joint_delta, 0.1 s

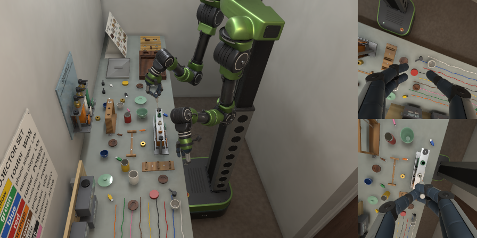R joints -42 10 128 -15 -105 -164, 402 31 360, -7 -4 -100, -96 -29 7, 0, tips 0 -3 144, 12 3 146, -12 4 145. L joints 31 -14 136 -40 -105 -123, 284 424 276, 0 0 -100, -25 97 0, 36, tips 0 27 145, 12 -26 147, -12 -26 147. Torso joints 829. Base. Camera 465 1187 1288, -13 -71 -69, -99 12 7

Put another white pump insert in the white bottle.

R467464498502531519500t500507497i500494497m500496498 L499501499500499501501t500500500i500500500m500500500
